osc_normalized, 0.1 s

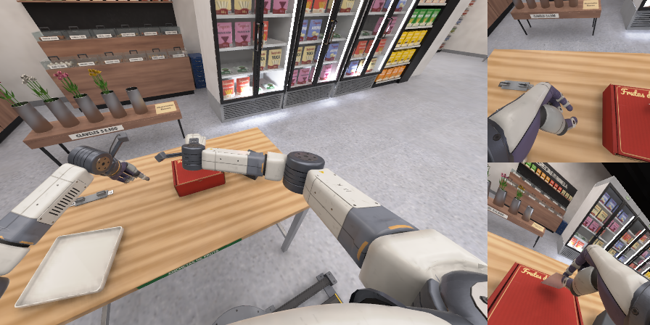R 709 75 173, 46 7 -88, 89 -4 46, 0, tips 15 38 123, 17 49 125, 6 45 62, -10 42 56, -22 41 51. L 651 283 119, 5 -50 -86, -74 -60 31, 5, tips 15 -32 125, 16 -61 126, 6 -44 74, -10 -40 66, -21 -39 59. Base. Head -13 44. Camera 130 -18 628, 70 -16 -69, -22 -98 0

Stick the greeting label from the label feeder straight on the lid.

[-0.040, -0.009, -0.032, 0.001, 0.010, -0.005, 1.00, 0.000, 0.000, 0.000, 0.000, 0.000, 0.000, 0.000, 0.000, 0.000, 0.000, 0.000, 0.000, 0.000, 0.000, 0.000, 0.000, 0.000, 0.000, 0.000, 0.000, 0.000, 0.88, 0.000, 0.000, 0.000, 0.000, 0.000, 0.000, 0.000, 0.000, 0.000, 0.000, 0.000, 0.000, 0.000, 0.000, 0.000, 0.000, 0.000, 0.000, 0.000, 0.000]
